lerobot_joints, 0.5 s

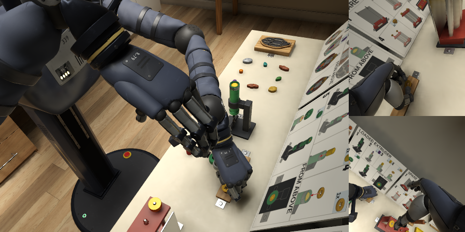R joints 106 40 -69 93 -105 97 -131, 578 -188 1194, 0 0 -100, 100 0 0, 96, tips 15 -12 123, 21 106 124, 4 106 125, -13 107 122, -28 104 102. L joints 69 10 -79 72 54 -56 25, 619 -78 836, 0 0 -100, -77 64 0, 8, tips 18 -30 107, 18 -62 108, 7 -44 71, -10 -40 62, -21 -39 56. Torso joints 651. Camera 736 -403 1489, -41 56 -72, 88 45 -15
{"right_j1.pos": 106.2, "right_j2.pos": 40.2, "right_j3.pos": -69.5, "right_j4.pos": 93.2, "right_j5.pos": -105.4, "right_j6.pos": 97.4, "right_j7.pos": -130.9, "right_grip.pos": 100, "right_thumb_x.pos": 14.9, "right_thumb_y.pos": -12.0, "right_thumb_z.pos": 123.1, "right_index_x.pos": 21.1, "right_index_y.pos": 105.6, "right_index_z.pos": 124.2, "right_middle_x.pos": 3.9, "right_middle_y.pos": 106.3, "right_middle_z.pos": 125.3, "right_ring_x.pos": -12.6, "right_ring_y.pos": 106.7, "right_ring_z.pos": 121.6, "right_little_x.pos": -28.2, "right_little_y.pos": 104.4, "right_little_z.pos": 102.2, "left_j1.pos": 69.1, "left_j2.pos": 9.6, "left_j3.pos": -79.0, "left_j4.pos": 71.8, "left_j5.pos": 53.6, "left_j6.pos": -55.9, "left_j7.pos": 24.7, "left_grip.pos": 8, "left_thumb_x.pos": 17.8, "left_thumb_y.pos": -30.1, "left_thumb_z.pos": 106.8, "left_index_x.pos": 18.0, "left_index_y.pos": -61.7, "left_index_z.pos": 108.0, "left_middle_x.pos": 6.6, "left_middle_y.pos": -43.6, "left_middle_z.pos": 70.6, "left_ring_x.pos": -10.2, "left_ring_y.pos": -40.4, "left_ring_z.pos": 62.5, "left_little_x.pos": -21.1, "left_little_y.pos": -39.3, "left_little_z.pos": 56.4, "t1.pos": 650.7}

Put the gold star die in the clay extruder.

{"right_j1.pos": 106.3, "right_j2.pos": 40.2, "right_j3.pos": -69.5, "right_j4.pos": 93.2, "right_j5.pos": -105.4, "right_j6.pos": 97.4, "right_j7.pos": -130.8, "right_grip.pos": 100, "right_thumb_x.pos": 14.9, "right_thumb_y.pos": -12.0, "right_thumb_z.pos": 123.1, "right_index_x.pos": 21.1, "right_index_y.pos": 105.6, "right_index_z.pos": 124.2, "right_middle_x.pos": 3.9, "right_middle_y.pos": 106.3, "right_middle_z.pos": 125.3, "right_ring_x.pos": -12.6, "right_ring_y.pos": 106.7, "right_ring_z.pos": 121.6, "right_little_x.pos": -28.2, "right_little_y.pos": 104.3, "right_little_z.pos": 102.2, "left_j1.pos": 70.4, "left_j2.pos": 10.7, "left_j3.pos": -78.1, "left_j4.pos": 74.0, "left_j5.pos": 54.5, "left_j6.pos": -58.0, "left_j7.pos": 25.0, "left_grip.pos": 0, "left_thumb_x.pos": 17.8, "left_thumb_y.pos": -34.0, "left_thumb_z.pos": 104.8, "left_index_x.pos": 18.9, "left_index_y.pos": -55.5, "left_index_z.pos": 105.7, "left_middle_x.pos": 6.6, "left_middle_y.pos": -43.6, "left_middle_z.pos": 65.6, "left_ring_x.pos": -10.2, "left_ring_y.pos": -40.9, "left_ring_z.pos": 58.2, "left_little_x.pos": -21.0, "left_little_y.pos": -39.9, "left_little_z.pos": 52.6, "t1.pos": 650.7}
